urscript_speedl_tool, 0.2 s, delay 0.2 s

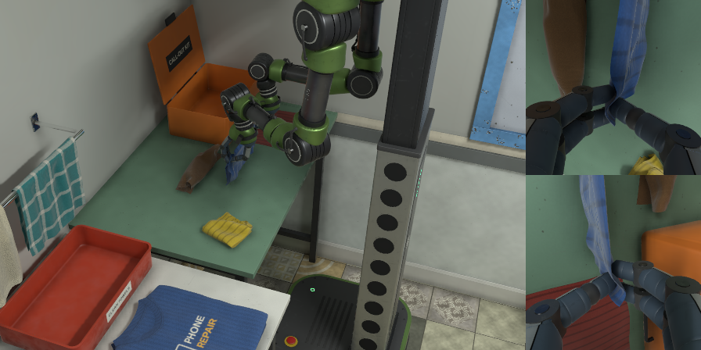R -17 1289 1986, -36 92 13, -86 -39 33, 0, tips 0 -5 142, 12 6 144, -12 6 144. L -94 1289 1787, -36 92 14, 86 39 -33, 0, tips 0 5 142, 12 -7 144, -12 -6 144. Base. Camera 1401, 1 60 80, 100 -1 0

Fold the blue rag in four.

speedl(in_tool([-0.003, 0.045, 0.008, -0.07, -0.01, 0.00]), a=5) # right
rq_move(255) # right
set_thumb([0.000, 0.000, 0.000]) # right
set_index([0.000, 0.000, 0.000]) # right
set_middle([0.000, 0.000, 0.000]) # right
speedl(in_tool([-0.003, -0.048, 0.008, 0.03, 0.01, 0.00]), a=5) # left
rq_move(255) # left
set_thumb([0.000, 0.000, 0.000]) # left
set_index([0.000, 0.000, 0.000]) # left
set_middle([0.000, 0.000, 0.000]) # left
set_base([0.000, 0.000, 0.00])
